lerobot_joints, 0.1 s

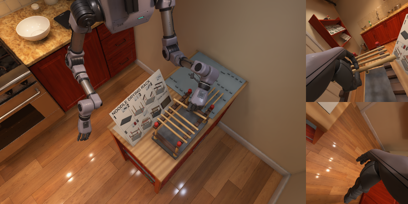R joints -17 23 97 -5 -69 0, 299 -494 46, -40 -46 -79, 91 -8 -41, 96, tips 15 -12 123, 26 105 124, 5 106 125, -16 106 122, -40 102 103. L joints 25 -5 95 39 -84 -41, 586 91 255, 11 -31 -94, -59 75 -31, 0, tips 16 -35 108, 22 -56 110, 5 -44 64, -12 -42 56, -28 -40 51. Torso joints 692. Base. Camera 933 -335 1204, -44 25 -86, 48 88 0
{"right_j1.pos": -17.0, "right_j2.pos": 23.0, "right_j3.pos": 97.4, "right_j4.pos": -5.4, "right_j5.pos": -68.9, "right_j6.pos": 0.2, "right_grip.pos": 100, "right_thumb_x.pos": 15.0, "right_thumb_y.pos": -12.1, "right_thumb_z.pos": 123.1, "right_index_x.pos": 25.9, "right_index_y.pos": 105.4, "right_index_z.pos": 124.4, "right_middle_x.pos": 5.0, "right_middle_y.pos": 106.3, "right_middle_z.pos": 125.3, "right_ring_x.pos": -16.1, "right_ring_y.pos": 106.2, "right_ring_z.pos": 121.7, "right_little_x.pos": -39.7, "right_little_y.pos": 102.0, "right_little_z.pos": 103.2, "left_j1.pos": 24.6, "left_j2.pos": -5.0, "left_j3.pos": 95.4, "left_j4.pos": 39.3, "left_j5.pos": -84.5, "left_j6.pos": -40.9, "left_grip.pos": 0, "left_thumb_x.pos": 15.9, "left_thumb_y.pos": -35.1, "left_thumb_z.pos": 107.9, "left_index_x.pos": 21.6, "left_index_y.pos": -55.7, "left_index_z.pos": 109.6, "left_middle_x.pos": 5.0, "left_middle_y.pos": -44.2, "left_middle_z.pos": 63.5, "left_ring_x.pos": -11.7, "left_ring_y.pos": -42.1, "left_ring_z.pos": 55.9, "left_little_x.pos": -27.6, "left_little_y.pos": -39.7, "left_little_z.pos": 51.1, "t1.pos": 692.4, "forward.pos": 0.0, "left.pos": 0.0, "turn_left.pos": 0.0}

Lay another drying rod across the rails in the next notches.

{"right_j1.pos": -17.0, "right_j2.pos": 23.0, "right_j3.pos": 97.4, "right_j4.pos": -5.2, "right_j5.pos": -68.9, "right_j6.pos": 0.3, "right_grip.pos": 100, "right_thumb_x.pos": 15.0, "right_thumb_y.pos": -12.0, "right_thumb_z.pos": 123.1, "right_index_x.pos": 25.9, "right_index_y.pos": 105.4, "right_index_z.pos": 124.4, "right_middle_x.pos": 5.0, "right_middle_y.pos": 106.3, "right_middle_z.pos": 125.3, "right_ring_x.pos": -16.1, "right_ring_y.pos": 106.2, "right_ring_z.pos": 121.8, "right_little_x.pos": -39.7, "right_little_y.pos": 102.0, "right_little_z.pos": 103.2, "left_j1.pos": 26.1, "left_j2.pos": -5.7, "left_j3.pos": 90.7, "left_j4.pos": 41.6, "left_j5.pos": -83.8, "left_j6.pos": -45.7, "left_grip.pos": 0, "left_thumb_x.pos": 16.8, "left_thumb_y.pos": -40.7, "left_thumb_z.pos": 105.7, "left_index_x.pos": 21.7, "left_index_y.pos": -49.8, "left_index_z.pos": 106.3, "left_middle_x.pos": 5.0, "left_middle_y.pos": -44.2, "left_middle_z.pos": 63.4, "left_ring_x.pos": -11.6, "left_ring_y.pos": -42.2, "left_ring_z.pos": 55.9, "left_little_x.pos": -27.4, "left_little_y.pos": -39.7, "left_little_z.pos": 51.1, "t1.pos": 692.4, "forward.pos": -0.1, "left.pos": -0.1, "turn_left.pos": 0.0}
